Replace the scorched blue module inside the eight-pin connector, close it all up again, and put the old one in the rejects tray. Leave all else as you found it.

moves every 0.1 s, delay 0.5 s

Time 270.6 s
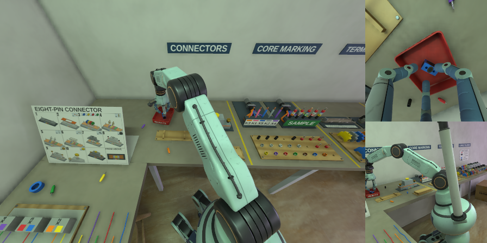C546 R466636407500600500469500595040t500472646i524514646m475514647e502553330 E455545

hold
hold
hold
hold
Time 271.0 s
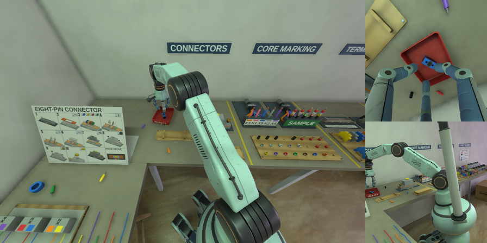C546 R466631407500600500469500595040t500472646i524514646m475514647e503552330 E455545

hold
hold
hold
hold
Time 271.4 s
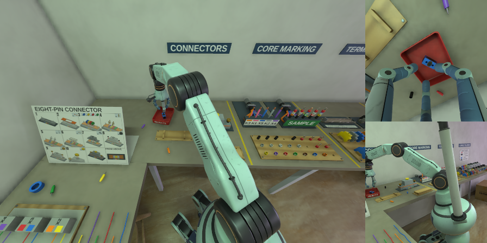C546 R466631407500600500469500595040t500472646i524514646m475514647e503552330 E455545

hold
hold
hold
hold
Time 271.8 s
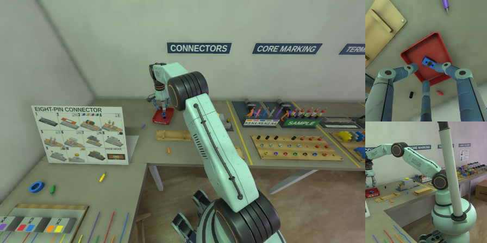C546 R466631407500600500469500595040t500472646i524514646m475514647e503552330 E455545

done
